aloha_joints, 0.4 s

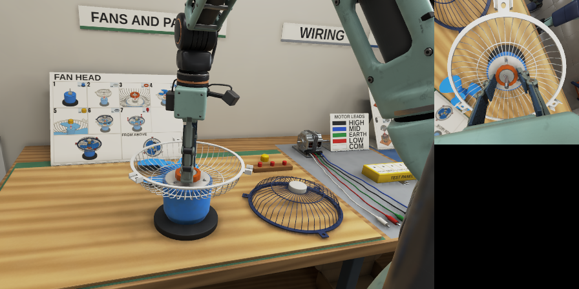R joints -48 28 -26 101 15 54 -68, 462 232 149, 0 1 -100, -100 10 0, 55. Torso joints 329. Base. Camera -163 246 447, 93 -11 -36, -9 -99 7
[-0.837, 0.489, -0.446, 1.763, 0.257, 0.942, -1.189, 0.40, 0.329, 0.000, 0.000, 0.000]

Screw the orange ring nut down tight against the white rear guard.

[-0.983, 0.538, -0.649, 1.760, 0.392, 0.973, -0.426, 0.38, 0.330, 0.000, 0.000, 0.000]
